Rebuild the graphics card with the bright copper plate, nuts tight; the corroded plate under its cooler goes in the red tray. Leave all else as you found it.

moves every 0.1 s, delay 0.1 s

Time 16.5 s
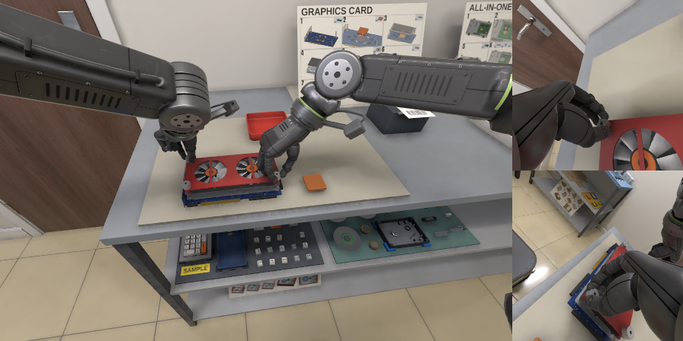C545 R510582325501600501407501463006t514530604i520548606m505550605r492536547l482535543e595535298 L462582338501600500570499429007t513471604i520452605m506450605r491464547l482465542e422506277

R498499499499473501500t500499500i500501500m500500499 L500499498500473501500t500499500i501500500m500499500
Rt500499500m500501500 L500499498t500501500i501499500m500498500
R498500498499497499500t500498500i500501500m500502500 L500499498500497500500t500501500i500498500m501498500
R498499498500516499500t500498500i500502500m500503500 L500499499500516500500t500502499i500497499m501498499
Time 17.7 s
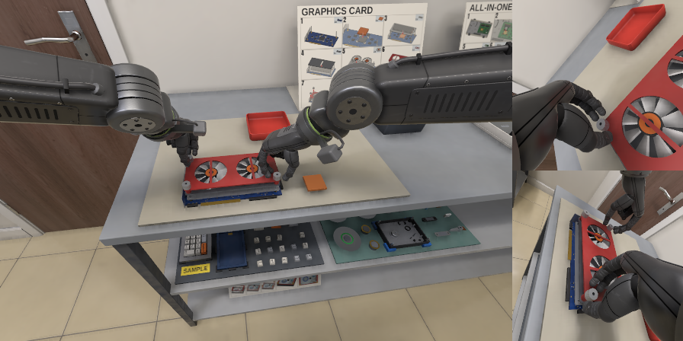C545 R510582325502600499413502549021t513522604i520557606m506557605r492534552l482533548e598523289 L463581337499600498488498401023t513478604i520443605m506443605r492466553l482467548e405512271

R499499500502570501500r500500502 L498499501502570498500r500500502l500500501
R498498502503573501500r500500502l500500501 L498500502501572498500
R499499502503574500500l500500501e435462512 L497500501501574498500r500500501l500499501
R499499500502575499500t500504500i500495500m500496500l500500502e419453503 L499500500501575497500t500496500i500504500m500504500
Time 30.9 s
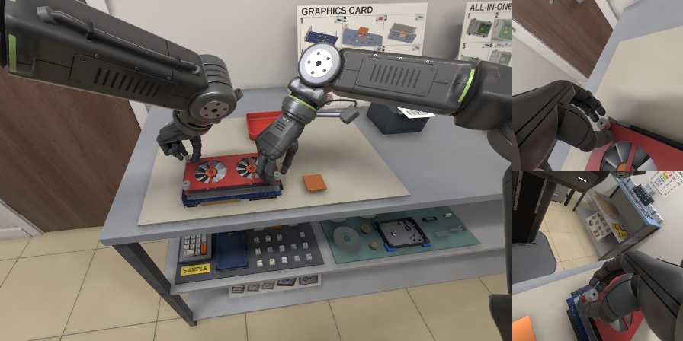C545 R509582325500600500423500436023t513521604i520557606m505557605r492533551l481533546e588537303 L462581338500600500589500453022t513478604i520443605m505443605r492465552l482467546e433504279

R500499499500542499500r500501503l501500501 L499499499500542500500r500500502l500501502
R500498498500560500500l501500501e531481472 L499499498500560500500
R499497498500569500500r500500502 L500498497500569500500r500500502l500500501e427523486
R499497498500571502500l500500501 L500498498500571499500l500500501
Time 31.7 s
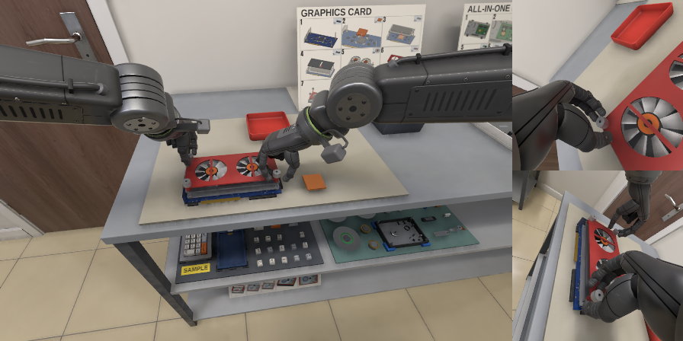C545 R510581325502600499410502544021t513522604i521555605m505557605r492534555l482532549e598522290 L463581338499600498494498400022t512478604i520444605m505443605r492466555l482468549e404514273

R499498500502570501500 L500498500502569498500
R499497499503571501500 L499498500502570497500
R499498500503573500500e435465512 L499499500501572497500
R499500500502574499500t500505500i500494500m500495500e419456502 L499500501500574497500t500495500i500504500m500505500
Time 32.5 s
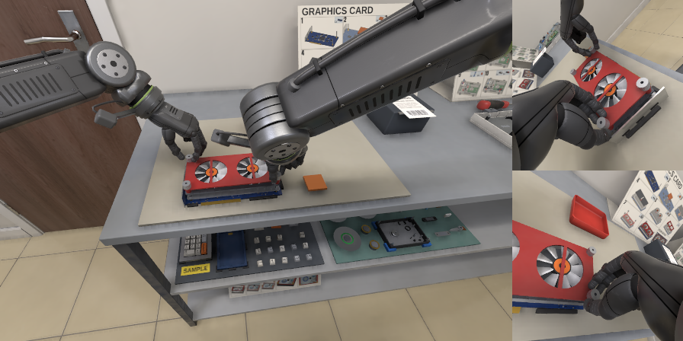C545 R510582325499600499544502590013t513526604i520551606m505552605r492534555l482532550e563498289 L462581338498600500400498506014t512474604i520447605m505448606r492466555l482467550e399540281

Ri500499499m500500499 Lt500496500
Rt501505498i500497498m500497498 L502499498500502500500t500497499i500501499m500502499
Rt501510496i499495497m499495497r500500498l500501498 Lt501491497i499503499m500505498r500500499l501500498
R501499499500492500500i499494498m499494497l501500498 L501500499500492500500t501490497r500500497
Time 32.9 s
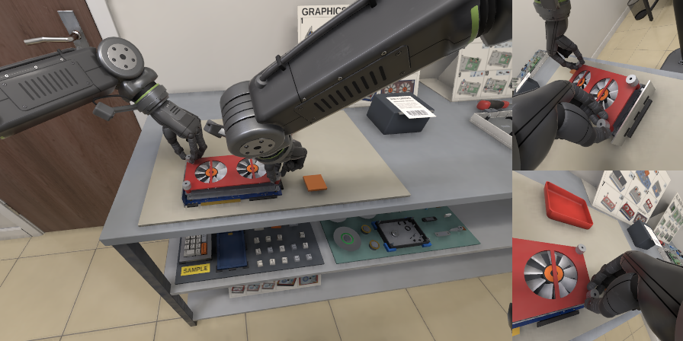C545 R509582325500600500559500580010t513528605i520549605m506552605r492534555l482532550e556496287 L462581338500600500403500524010t512473605i520451606m505449606r492466555l482467550e402541284

R501499499500478500500t501509497r500500497 L501499499500478500500t501489496i499503499
R501499499500461500500m500494498l501500498e535503497 L501499499500461500500t501489496m500505498l501500498e478489479
R501499498500447500500m500495499r500500498e558519505 L501499499500447500500r500500498
R501499498500438500500t500511497r500500498l500500498e576536509 L501499499501438500500t501488496i499504498r500500498l500500498
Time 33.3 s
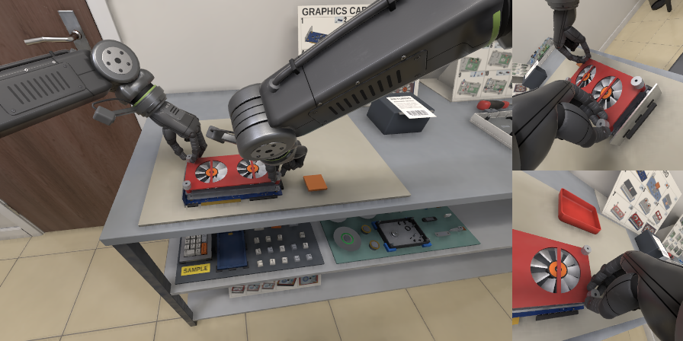C545 R510582325500600500543500590007t514529604i520547605m505550605r492534553l483533548e561496287 L462582338499600499400499504008t513471604i520451605m505450605r492466553l483467548e398540281

R501499499500434501500t500512496i499494498m500493497r500500498l500500498e582547508 L501499499501434499500t501487496i499506498m500507497r500500498l500500498
R502499499501432501500t500513496i498493498r500500498e576551502 L501498499501432499500t501486495r500500498l500500498
R502498500501431501500r500500498l500500498e567554499 L501498498501432498500r500500498l500500498
R502499500501431501500r500500498l500501498 L501498498501432498500r500500498e522455493
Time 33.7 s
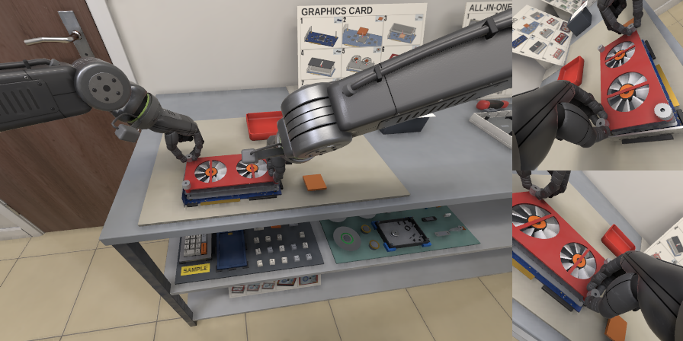C545 R509582325501600498473502596007t514529604i520547605m505550605r492534551l482533545e584508289 L462582338498600499422498438008t513471604i520451605m505450605r492466551l482467546e393528272

R502499500501431502500r500500498 L501498498501431499500r500499498l500499498e528467504
R501499501501431503500 L500498499502431499500
R500499501501431503500 L500499500502430500500m499509496
R500499501500431503500i499493497m500492497r500501499l500501499 L500499500502430501500e556474521
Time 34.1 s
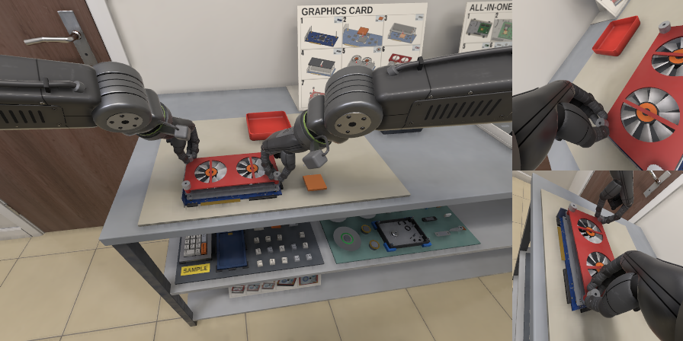C545 R510582324503600499414503550007t514530604i520548606m505551605r492534548l482534543e598523289 L463581337500600498486498401008t512470604i520450605m505449606r492465548l482466544e401515271

R500499501500430503500 L500499500501430501500t502488496r499499499l500499499e567472520
R499499500499432503500 L499499500501432502500e574471515
R499499500499436503500e468516529 L499499499501437502500e569481514
R498499499499448502500t499507498i499496499m500496499 L499499499501449502500t501492498i499503499m500504499e556489510
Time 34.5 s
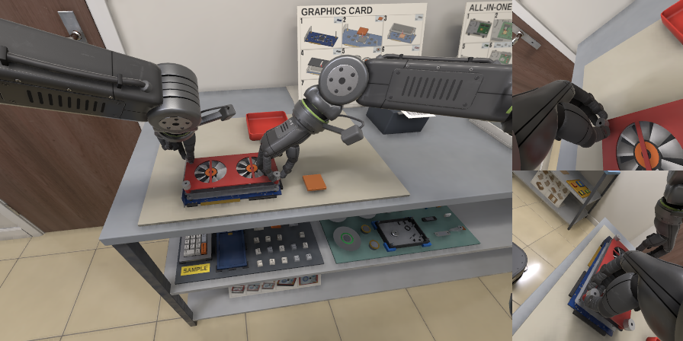C545 R510582325502600501403502477007t514530604i520548605m506550605r492535548l482535543e595534297 L462582338501600499559498420007t513470604i520451605m504450605r491464547l482465543e420507277

R498499499499467501500t500501500i500499500m500499500 L499499498501468501500t500499500i500501500m500499500r501500500l500501500
Rt500499500i500501500m500501500 L500499498t499500500i500499500m500498500
Rt500498500i500501500 L500499498500495500500t500501499i500498500m500498500
R499499498500509500500t499498500i500502500m500502500 L499499498500509500500t500501499i500497500m500498500
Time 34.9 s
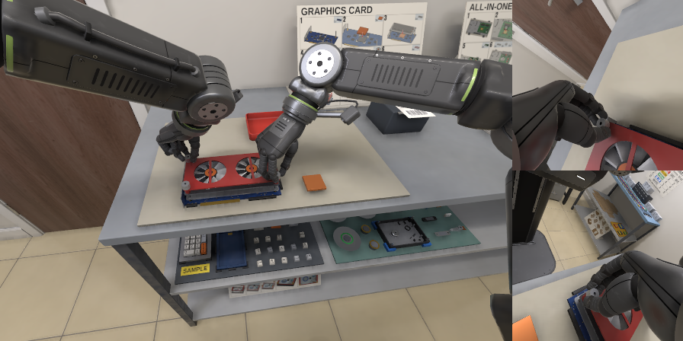C545 R510582325500600500423500437009t515528605i521549606m506551606r492535547l482535543e588537302 L462581338500600500588500453010t513472605i520450605m504449605r492464547l482466543e433504279

R499499499500532500500t499498500i500503500m500503500 L499499499500532500500t500502500i500497500m500497500e478496490
R499499499500553500500t499495500i500507500m500505500r500500502l500500502 L499498499500553500500t500505500i500495500m500496500r500502502l501501502
R499498498500566500500t499495500i499506500r500499505l500499503e531478470 L500498498500566500500t500506500m501496500r500502505l501501504e436513485
R499497498500570501500t499497500l500498505 L501498497500571500500t500504500e422530487
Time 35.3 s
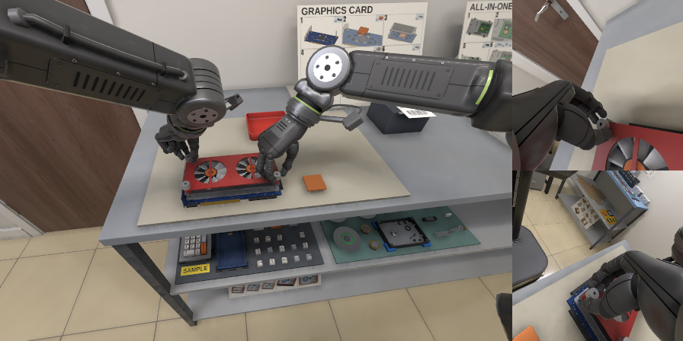C545 R510582325501600500409501459015t514525605i521553606m506554606r492535548l482535543e593535299 L462581338500600500573500432016t513475604i520446605m504446605r492465548l482466543e428503276

R499497499500570502500t499499500m499502500l500499503 L499498498500571499500r499500503
R498497499500568502500r500500502l500500503 L498498500501570499500r499500502l500500503
R499497497501567502500m500500499l500500502e490461484 L498498500502569499500t500499500
R499497497501567501500r500500502l501499502e482472497 L499498499502569499500r500500502
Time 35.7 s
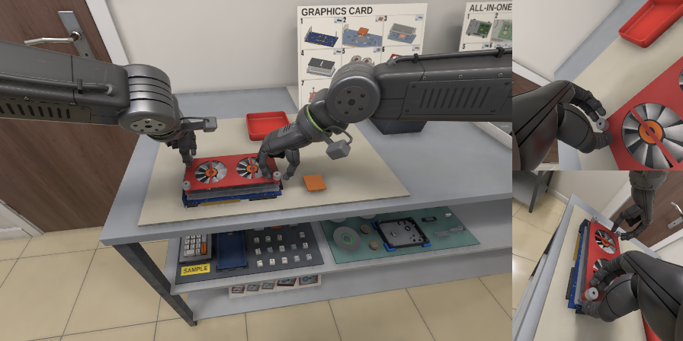C545 R510582325502600499407502536022t513522605i520557606m505557606r492534553l482533547e598524290 L463581337500600498504498400023t512479604i520443605m505443605r492466552l482467547e406512272

R499498498502570501500m500499500r500500502l501499502 L499498500502570498500r500500502l500500502e464552499
R499498501502572501500 L499499501501572498500
R498499502503574500500e439465513 L497500502501573497500
R498499501503575500500t499503500i500496500m500498500e424458507 L498500501501575497500t500498500i500503500m500503500r500500501
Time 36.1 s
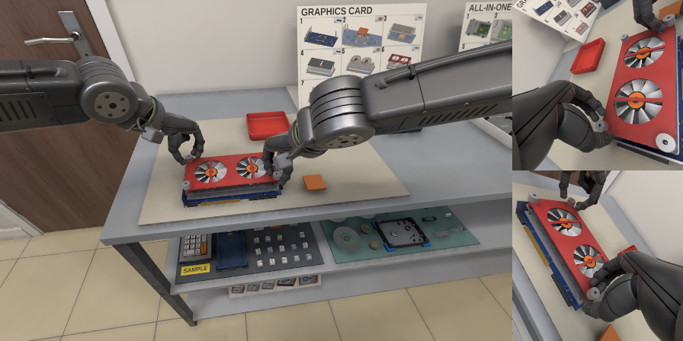C545 R510582324501600497458503591022t513522605i520557606m505557605r492534555l482532550e591514290 L463581337497600498433497426022t513478604i520443605m505443605r492466555l482467550e394526271

R499499499502575499500t500505500i500493500m500495500e409449494 L500500500501576496500t500496500i500505500m500505500
R501499499502571498500t500505500e407453485 L501500498500572496500
R502499499502552498500t500505500i500493500m500495500 L502499498500553496500t500496500i500505500m500505500e528513527
Rt500505500i500494500m500495500 Lt500497500i500505500m500505500
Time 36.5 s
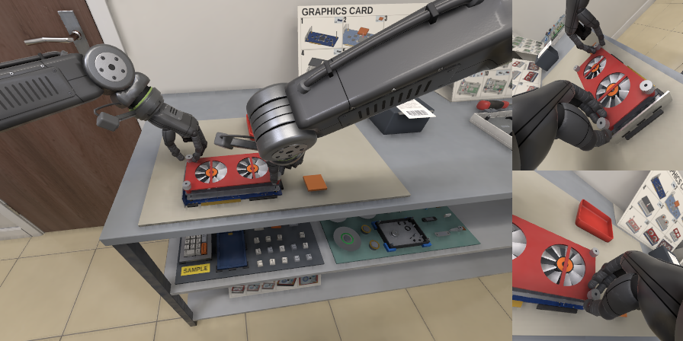C545 R509582325499600498537502593013t513526605i520551606m505553605r492534555l482532550e566500289 L462582338498600500400498499015t513475604i520447605m505447605r492466555l482467550e398540280

Rt500505500i500498500m500499500 L502499499500512499500t500497500i500505500m500500499
Rt500504499i499497499m500498499 Lt500500501i500506500m500499500
Rt501510496i499495497m500496497r500500499l500501499 Lt500495499i499502499m500502499
R501500499500497499500t501515494i498491496m500492496r500500497l500500498 L500499499500497500500t501489496i499504498m500506498r500500498l500500498
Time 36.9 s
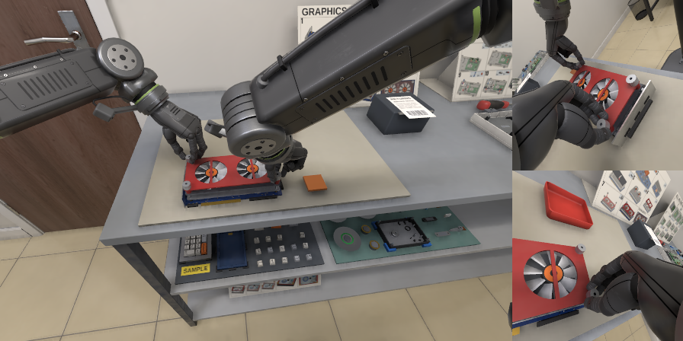C545 R510582325499600500560500580009t513528605i520549606m505551606r492534555l482532550e557496287 L463581338500600500403500524011t513474605i520451606m505449605r492466556l482467550e402540283

R501499499500484500500 L501499499500483500500t501491497i499502498l501500498e491494492
R501499499500468500500t501515495i498491497l501500498e527501496 L501499499500468500500t501491497i499504498r500500497
R501499499500452500500r500500498l501500498e549512501 L501499499500452501500l501500498
R500499499500441500500r499500498e571531509 L501499499500441500500t501490496r500500498
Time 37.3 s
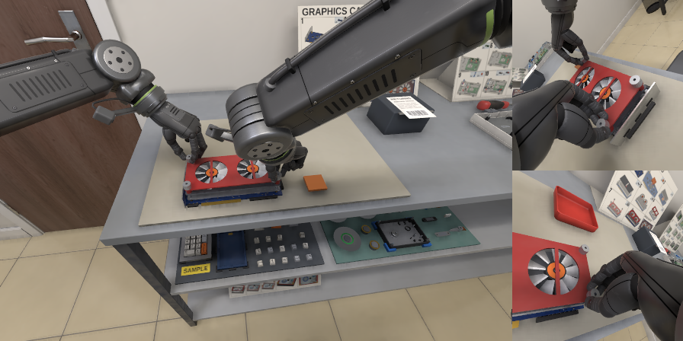C545 R510582325500600500547500588007t513529604i520548605m505550605r492534552l482533548e560496287 L463582338500600500400500510009t513472604i520452605m506450605r492466554l483467548e399539281

R501499499500434500500r499500498l500500498e581544510 L501498499501435500500t501489496i499505498m499506498r500500498l500500498e482470471
R501499499501432501500 L501498499501432499500t501488496i499506498m499507498r500500498l500500498
R501498499501431501500r500500498l500500498e571554500 L501498499501432498500t501487496r500500498
R501498499501431501500 L501498498501432498500r500500498l500500498
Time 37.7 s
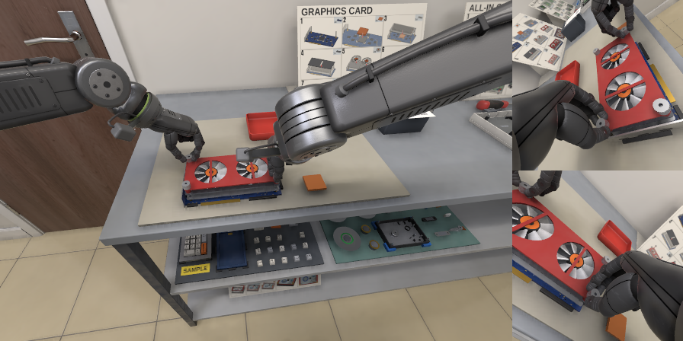C545 R509582325501600498481502598007t513529604i521547605m505550605r491534550l482533546e582507289 L462582338498600499417497444008t513471604i520452605m505451605r492466551l482467546e393530272

R501499500501431502500 L500498499501432498500m500506497r500500498
R501498501501431502500 L500498499502431499500m500507497r500499498l500499498
R501498501501431503500r500501499l500501499 L500498499502430500500
R500499501500431503500 L500498500502430501500
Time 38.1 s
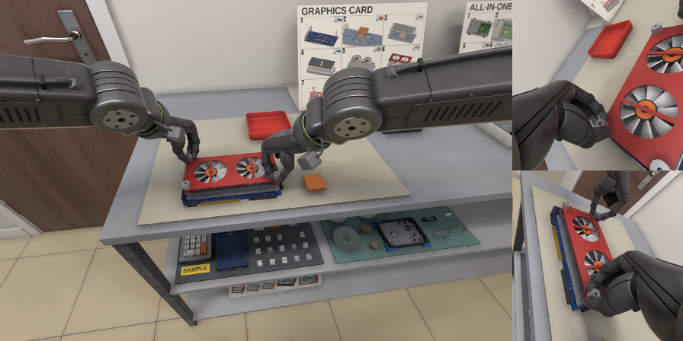C545 R510582324503600499418503557006t513530604i521547605m505550605r492533549l482533545e598522289 L462581337500600498479498402007t512470604i520452605m505450606r492466549l482467544e401515270

R500499501500431503500 L499499500501430501500e558480523
R499499500499431503500 L499499499501431501500i498507498m500508496r500499499l500499499e567479520
R498499500499435502500r500501499l500501499e469518529 L499499499501435501500e565485518
R498499499499442502500t499510496i498493497m500495498 L500499498501442502500t500491497i499505498m500506497e559491514
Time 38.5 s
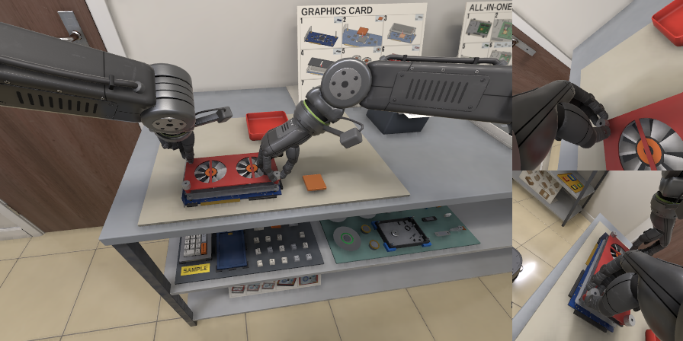C545 R510582325502600501401502484006t514530604i521548606m505550605r492534548l482534544e596534296 L462581338501600499553498415007t513471604i520452605m505450605r492466548l482466543e418507276

R498499499499460502500t500503499i499498499m500498499l501500500 L500499498500461501500t500497499i500502499m500502499l500501500
Rt500499500i500501500m500501500r500499501l500499501 L500499498t500500499i500499500m500499501r500501501l500501501
Rt500499500i500501500m500502500 Lt500501500i500498500m500499500
Rt499498500i500501500m500502500 Lt500502500i500498500m499498500
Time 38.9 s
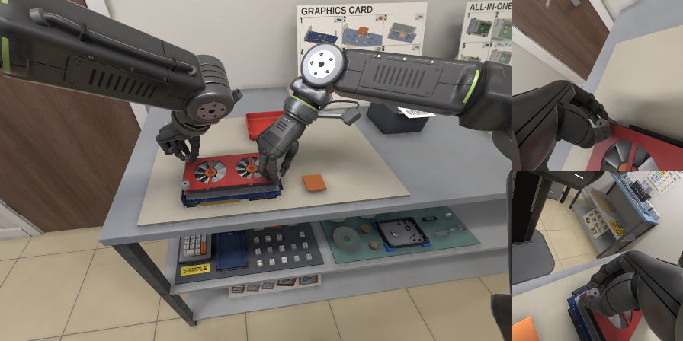C545 R510582325499600500422500438008t515529605i521549606m505551605r492535547l482534543e589537302 L462581338501600500588499452009t513472604i521451605m505449605r492465547l482466543e432504279

Rt499498500i500502500m500503500 Lt500502500i500498499m499498499
R499499499500500499500t499495500i500507500m500506500r500500501l500500501 Lt500505500i500494500m500494500r500500501l501500501
Rt498494499m500504500r500500503l501499502 Lt500504500i500493500m500495500r500500503l500500502
Rt498496500i499505500r500499503l501499504 Li499495500l500501503
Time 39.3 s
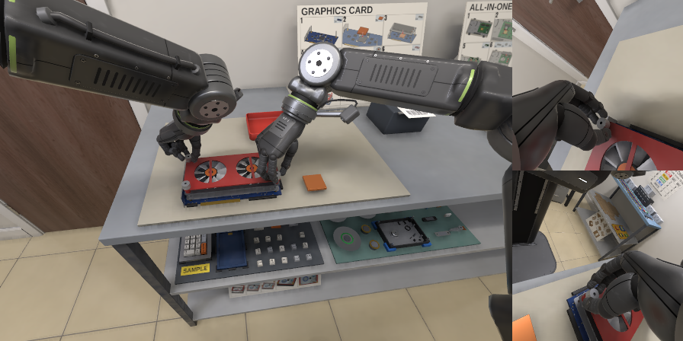C545 R509582325499600500423500436015t515526605i521552606m505554605r492534548l482533544e588537303 L462581338500600500589499454015t513475604i521448605m505446605r492466548l482466544e433505279

Rr500500505 Li499499500r499499504
Rl500500503 Lr500500504l501501504
R499499498l500500502 L499499499r500500504
Rr500500502 Ll501500503
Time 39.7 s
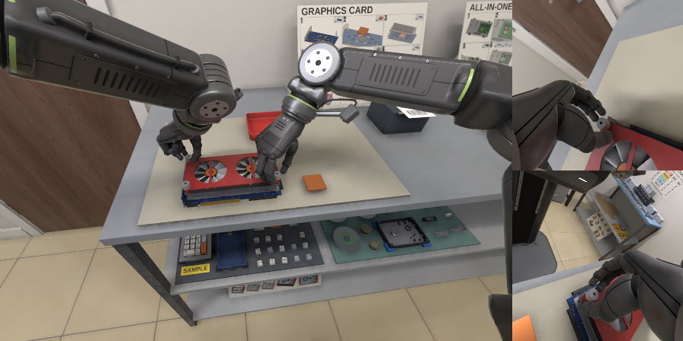C545 R510581325500600500423500436022t513522605i520557606m505557605r492534553l482532548e588537303 L462581338500600500589499453022t513477604i520443605m505443605r492465553l482467547e433505279

Rl500500501
R499500499 L499500499l500500501
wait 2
R500499499500523500500e514494490 L499499499501522500500e487495492
R500499499500546500500 L499498499501545500500
